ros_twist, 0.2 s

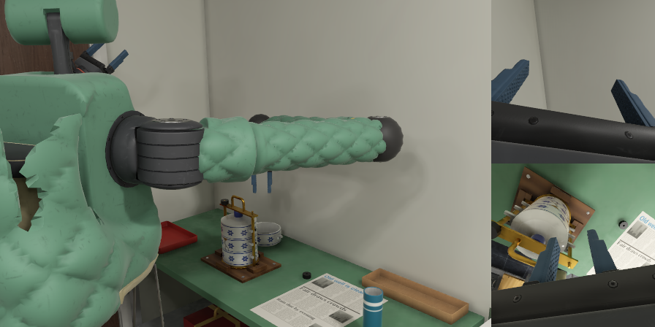R 773 -101 262, 0 0 -100, 35 -94 0, 38. L 655 376 732, 71 -36 60, -20 -93 -32, 110. Camera -752 -838 819, 85 45 -27, 45 -89 -3

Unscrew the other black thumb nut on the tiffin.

right_twist: {linear: {x: -0.001, y: 0.207, z: 0.080}, angular: {x: -0.01, y: 0.01, z: -0.69}}
right_gripper: {position: 0.038}
left_twist: {linear: {x: 0.000, y: 0.001, z: -0.001}, angular: {x: 0.00, y: 0.00, z: 0.00}}
left_gripper: {position: 0.110}
